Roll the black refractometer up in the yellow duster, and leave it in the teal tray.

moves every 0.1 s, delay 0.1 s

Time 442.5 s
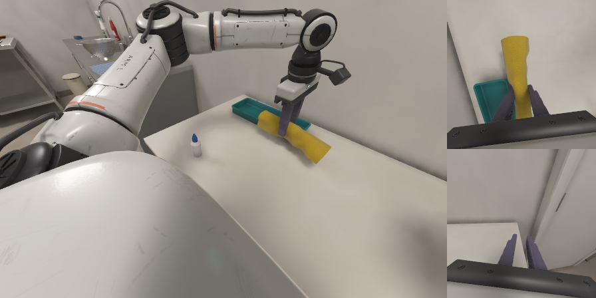C544 R628556264577550539545500411026e603498172 L553575353510599508425513435036e471512344

L497501550501498499500
L497501550501498499500e507503499
L497500549502497499500
L498499549502497499500
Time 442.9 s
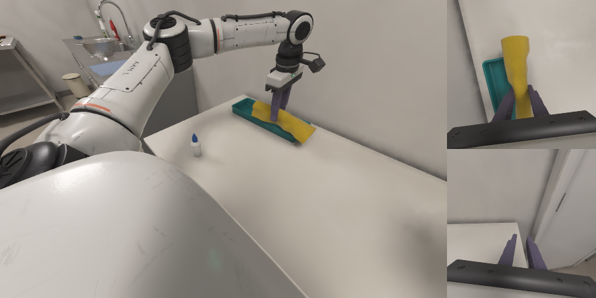C544 R628556264577550539545500411026e603498172 L551576375511599509427514433036e473515345

L498501547502498499500
L498501543502498499500
L499500533
L500499522
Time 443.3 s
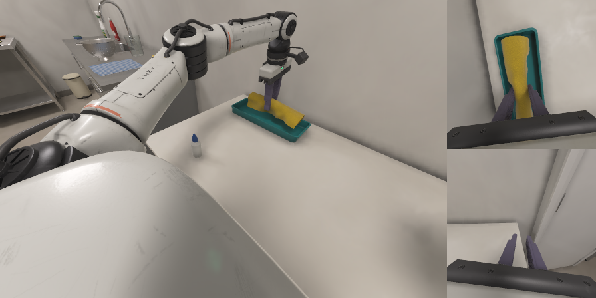C544 R628556264577550539545500411026e603498172 L550576396512599511430516430036e482518343

L501499511501499500500
hold
hold
hold
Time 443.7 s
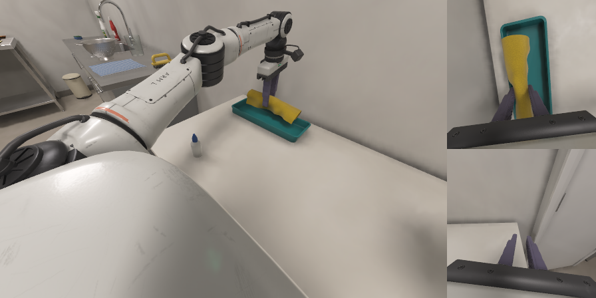C544 R628556264577550539545500411026e603498172 L550576402512599512431517430036e490520340

hold
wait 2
L499499499
hold
hold
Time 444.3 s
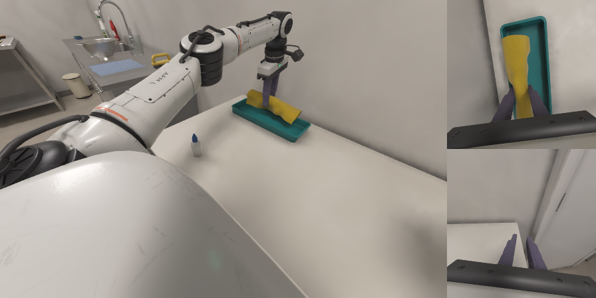C544 R628556264577550539545500411026e603498172 L550576402512599512431517430036e489520340

L500500500
hold
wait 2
L500505499500501500500
L500513499
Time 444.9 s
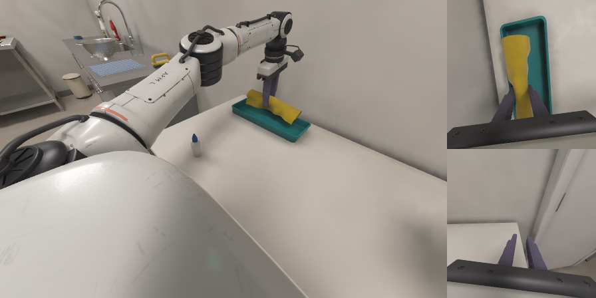C544 R628556264577550539545500411026e603498172 L550576402512599512431517430036e489520341

L499521499500501500500
L498524498500502499500
L496523497
L495520496500500500515e487504506
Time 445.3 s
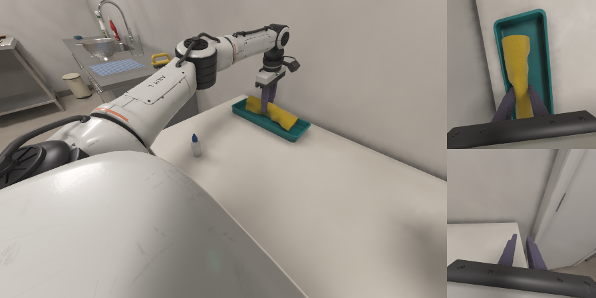C544 R628556264577550539545500411026e603498172 L549585401512598512429517431036e485523343

L496513496e493501504
L498507497e495501502
hold
hold
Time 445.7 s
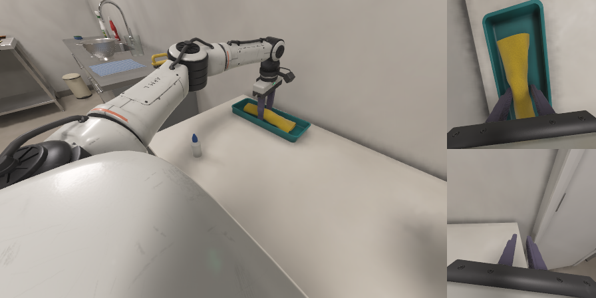C544 R628557264577550539545500411026e603498172 L548591400512598512429518431051e480525345

L500500500
hold
hold
hold
hold
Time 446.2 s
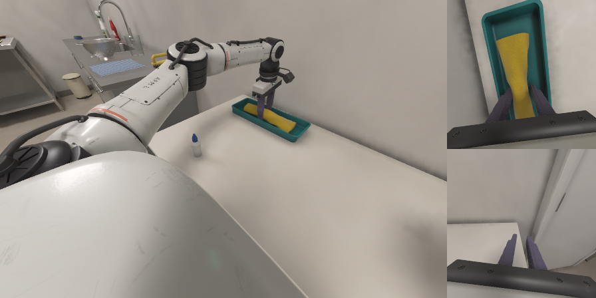C544 R628556264577550539545500411026e603498172 L548591400513598512429518431051e480525345

L499495499
L498489499
L496480498
L492473496500500500508
L484467493
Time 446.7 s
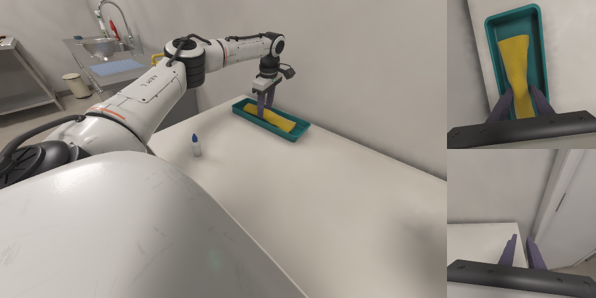C544 R628556264577550539545500411026e603498172 L547587399513598512429518431051e479523345

L476465492499500500520
L468463491e464481501
L464464489500500500510
L464466489
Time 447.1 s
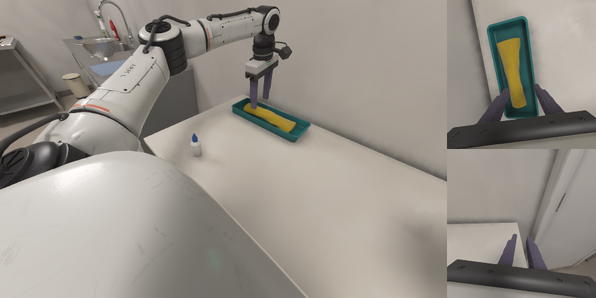C544 R628556264577550539545500411026e603498172 L537571396513598512430518431071e466515346

L469471491499500501500
L482483495
hold
hold
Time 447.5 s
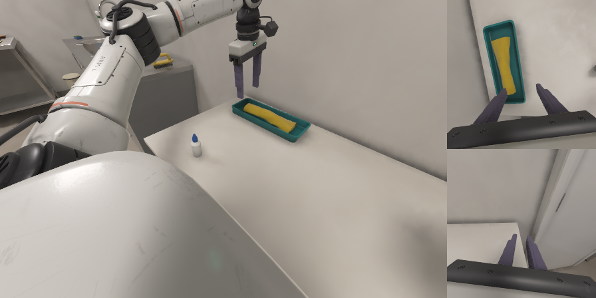C544 R628556264577550539545500411026e603498172 L524559392513598513430518431080e454512346

hold
hold
hold
hold
